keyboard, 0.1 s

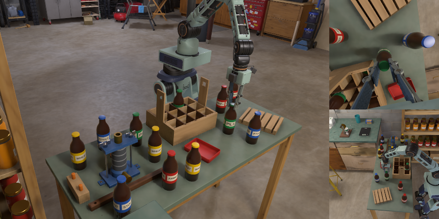R 363 613 1172, 0 100 0, 62 0 -79, 28. Base. Camera 779, 2 49 87, 100 -5 0

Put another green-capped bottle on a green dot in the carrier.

> a1 r15 w1 x28
